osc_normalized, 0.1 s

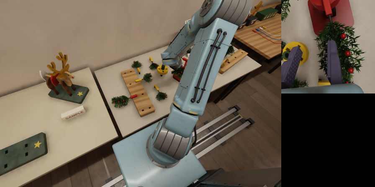R 428 -352 216, 14 -68 -72, -97 -23 3, 44. Base. Camera 3 152 808, 49 -25 -83, -46 -89 0

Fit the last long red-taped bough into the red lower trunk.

[0.002, 0.147, -0.010, -0.025, -0.002, -0.036, -0.22, 0.000, 0.000, 0.000]
